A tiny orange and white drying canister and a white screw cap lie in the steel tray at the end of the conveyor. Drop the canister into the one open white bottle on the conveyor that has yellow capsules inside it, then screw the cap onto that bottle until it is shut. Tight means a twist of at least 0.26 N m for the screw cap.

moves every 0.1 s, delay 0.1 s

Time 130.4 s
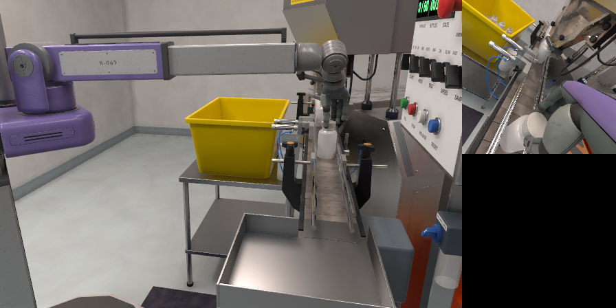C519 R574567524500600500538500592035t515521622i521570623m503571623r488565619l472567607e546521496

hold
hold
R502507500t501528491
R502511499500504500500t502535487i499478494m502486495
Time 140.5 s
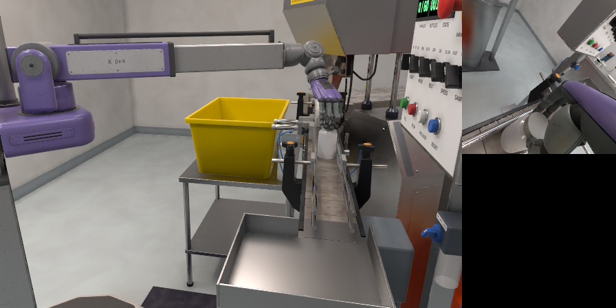C519 R576568523500600500534500406034t511521621i521569623m503571622r488565619l472566608e543522541

hold
R501509499500501500500
hold
hold
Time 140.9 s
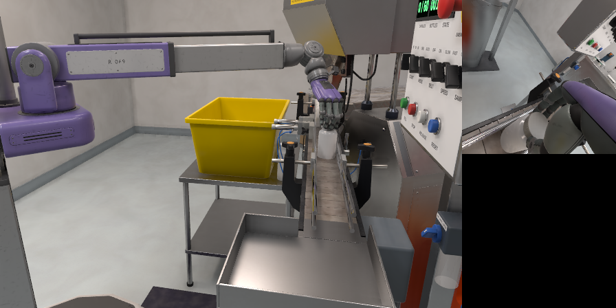C519 R576568523500600500533500406034t511521621i521569623m503571622r488565619l472566608e543522541

hold
hold
hold
hold
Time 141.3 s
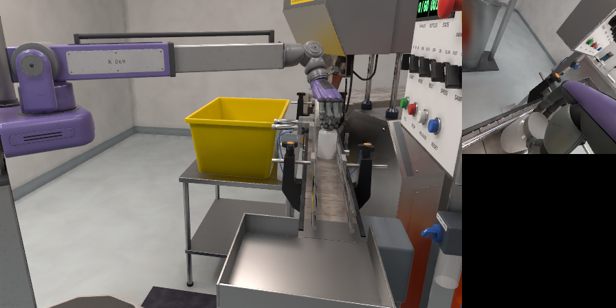C519 R576568523501600500533499406034t511521621i521569623m503571622r488565619l472566608e543522541

hold
Rt508537486i499479495m501488497
R502505499t504519495i499490498m501494498
R502502499t500499500i499500500m500500499
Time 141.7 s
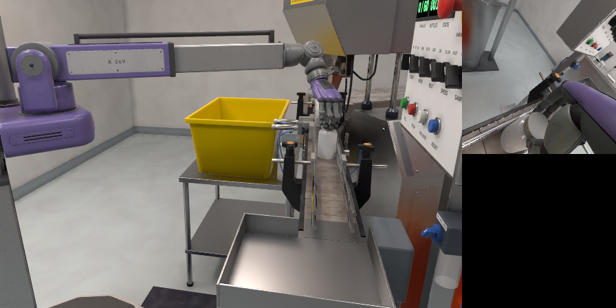C519 R575568523501600500533499406034t511521621i522569623m503571623r488565619l472566608e543522541

R503502499i499500500m500500499r500501500l500501500
Ri500501500m500501500
Rt501500500r500502500l500502500
R501502500i500502500m500502501r500502500l500503500
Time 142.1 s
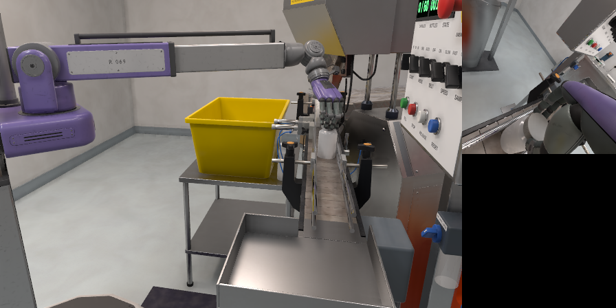C519 R576568523500600500533500406039t511518621i521571623m503572622r488565619l472567608e543521541

R502500499t501496500i500505500m500505500r500506500l500506500
R502499499500497501500t503493500i500509500m500508500r500511500l500510499
R502500500500481501500t503495500m501507500r500514500l501510499
R502502502500463500500t503499500r500510500l500508499
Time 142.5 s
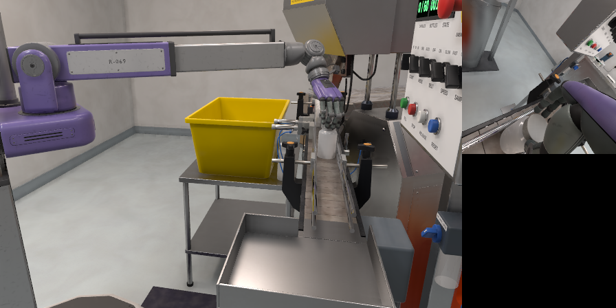C519 R576567523500600500534500406048t512514621i521576623m503577623r488572620l472573608e543520540

R501502502500453500500t502502501i500502500l500505499
R500502502500451500500l500503499
R500502502501451500500
R500502502501451499500t500501500l500501500
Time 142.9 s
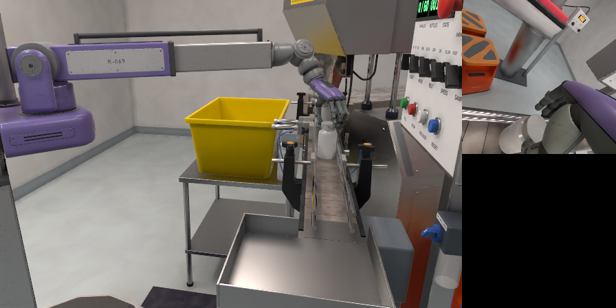C519 R576567524499600499580500440053t515513622i521581623m504581623r488581620l473582606e531520531

R500502501501451499500
R500502501501451500500
R500502500501450500500
R500501500501450500500
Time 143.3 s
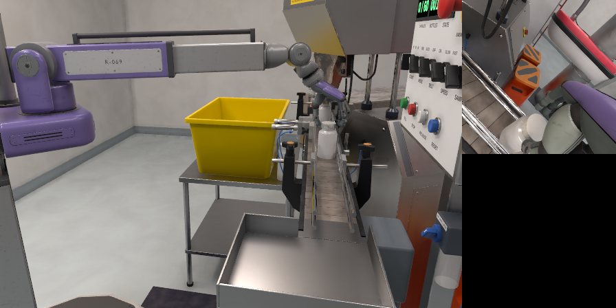C519 R575567524499600499600501504052t515514622i521581623m504581623r488582620l473583606e527520516

R499502499501451500500
R500502500501451500500
R500502500501450500500
R500502499501453500500
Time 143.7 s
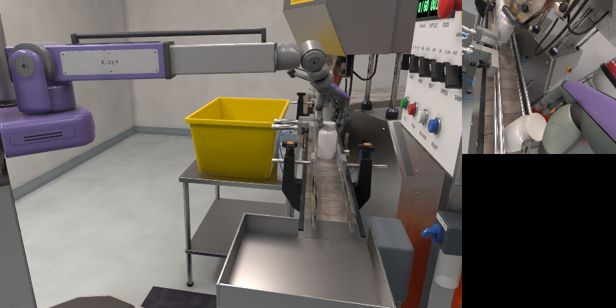C519 R574567524500600499575501566052t515514622i521581623m504581623r488582620l473583606e535520502

R500502499501469501500
R501502499501487501500
hold
hold
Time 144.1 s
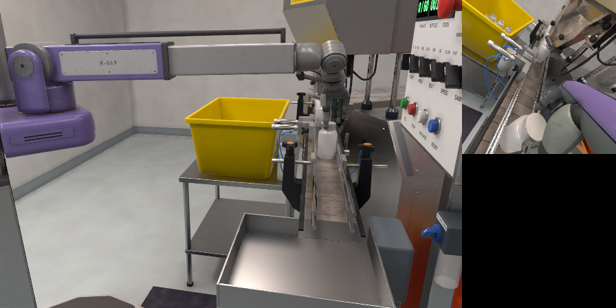C519 R574567524501600500539500592052t515514622i521581623m504581623r488582620l473583606e546521496

R502502500
hold
hold
hold
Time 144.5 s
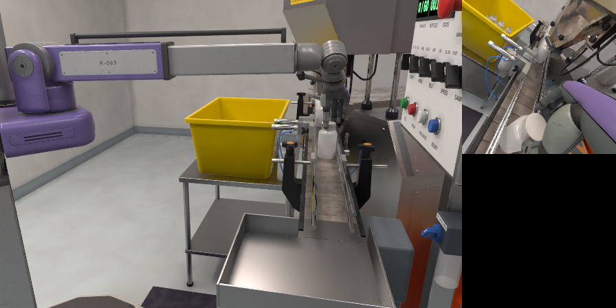C519 R574567524500600500539500592052t515514622i521581623m504581623r488582620l473583606e546521496

hold
hold
hold
hold
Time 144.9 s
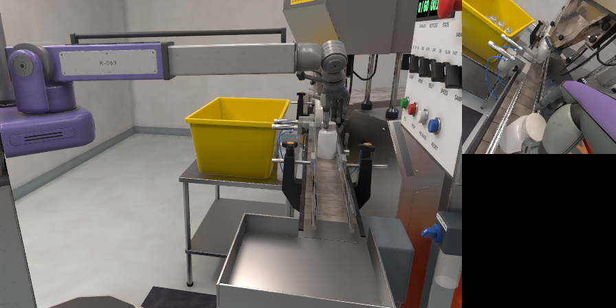C519 R574567524500600500539500592052t515514622i521581623m504581623r488582620l473583606e546521496

hold
hold
Rt500502500i500499500m500498500r500498500l500498500
Rt500505500i500496500m500495500r500495500l500495501
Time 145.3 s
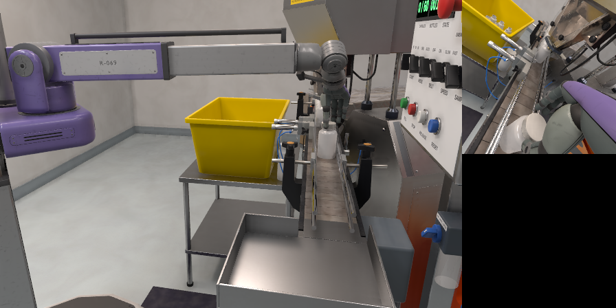C519 R574567524500600500539500592052t515514622i521581623m504581623r488582620l473583606e546521496

Rr500495500l500497501
Ri500495500m500495500r500495500l500499500
Ri500495500m500495500r500495500l500498500
Ri500494500m500495500r500495500l500496501
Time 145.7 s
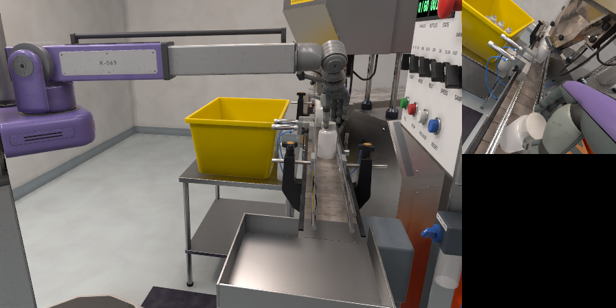C519 R574567524500600500539500592043t515518622i521576623m504575623r488576620l473579607e546521496

Rt500502500i500494500m500495500r500494500
Rt500500499i500494500m500501500r500494500l500495501
Rt500508498m500498499r500495500l500493500
Rt502524493i499489497m500494498l500493500
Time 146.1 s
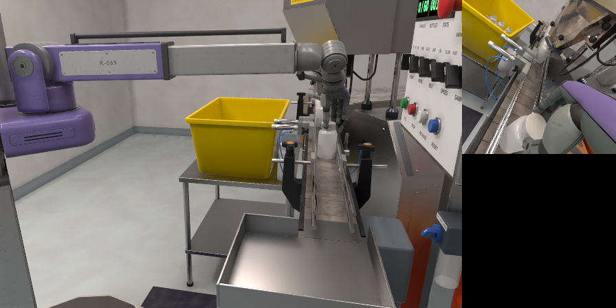C519 R574567524500600500539500592039t515517622i521570623m504573623r488568620l472574608e546521496

Rt503531490i499485496m500491497
Rt503528491i499484496m500492498
Ri499482496m501490497r500498500l500498500
R501506500
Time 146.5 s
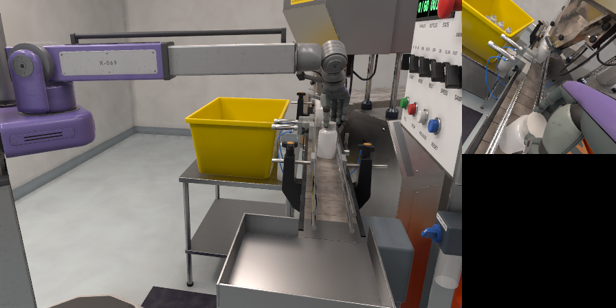C519 R574567524500600500539500592035t515522621i521571623m504572623r488566620l472568608e546521496

R501510500500503500500m501489497r500499500l500499500
R502510500500519500500t502528491i500481496
R503510501500537501500t503532488i500479495m500488497
R504510501500548501500t504536485i499478494m500487496
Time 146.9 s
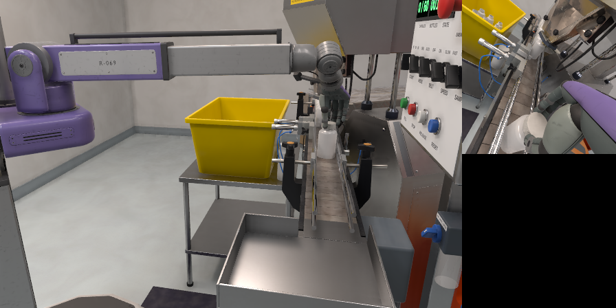C519 R574568524501600500553499585035t515521621i522570623m504572622r488565620l472567608e543521497

R504510500499550500500t505538484i498477493
R504509500499550500500
R504510499499548500500i499477494m501488497
R506513499500538500500
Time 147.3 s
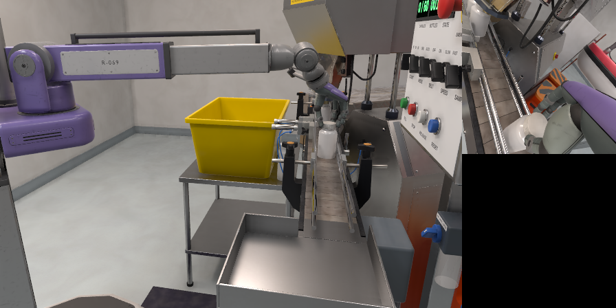C519 R575568525500600500595500531034t514521621i521570623m504571622r488565620l472567608e530521508

R508516498500529500500
R508517497499530500500
R507517498499537501500
R506516497499541501500
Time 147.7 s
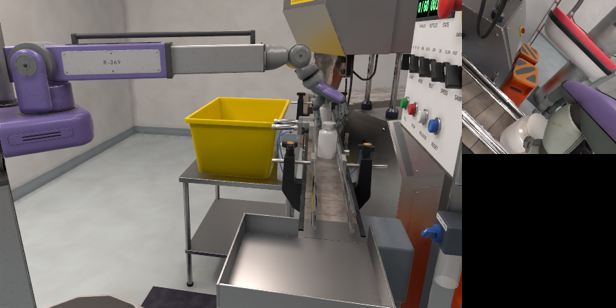C519 R576568524500600500599500485034t515519621i522567623m504569622r488565620l472567608e528522518

R506515497499542500500
R505514496499542500500
R505515496499540500500
R504514496499527500500t511542483i498483494
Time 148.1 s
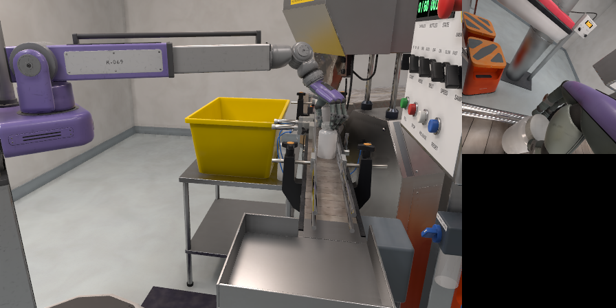C519 R577569524500600500575500434034t506519621i522564622m505570622r488565620l472567608e533522531

hold
hold
Rr500495499
hold
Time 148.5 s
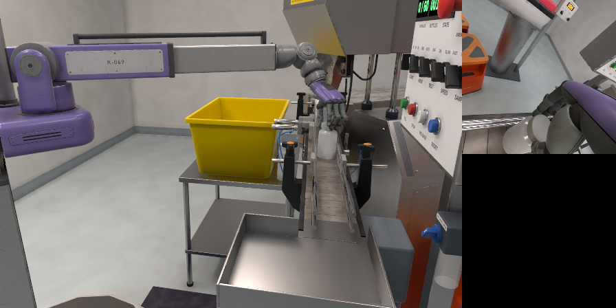C519 R577569524500600500564500423033t502519620i521563622m505571622r488565620l472567608e537523536

hold
Rr500499499
hold
hold
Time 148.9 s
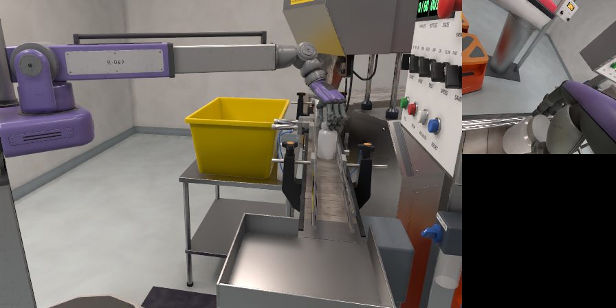C519 R577569524500600500564500423033t502519620i521563622m505571622r487565619l472567608e537523536

Rr501495499
hold
hold
hold
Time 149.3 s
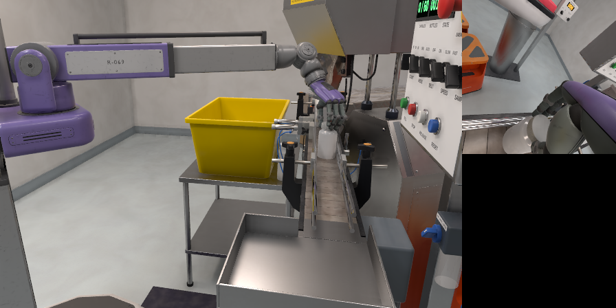C519 R577569524500600500564500423033t502519620i521563622m505571622r487564619l472567608e537523536

Rr500498499
hold
hold
Rr501495499
